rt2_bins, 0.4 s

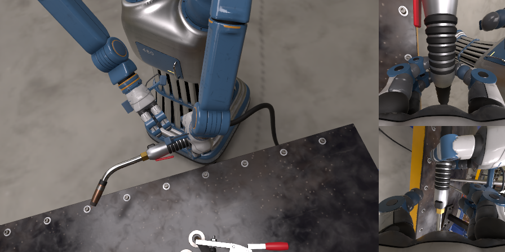R 443 200 175, 31 74 -60, 33 50 80, 62, tips 0 -43 116, 15 42 117, -15 42 117. L 422 290 135, -3 -32 -95, -58 -76 28, 31, tips 0 29 116, 16 -26 117, -15 -23 116. Camera 677 521 976, -31 -28 -91, -50 86 -10

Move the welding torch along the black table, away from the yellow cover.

0 138 153 107 128 128 123 116 128 128 128 128 128 128 128 128 128 128 128 128 128 128 128 219 128 128 128 128 128 128 128 128 128
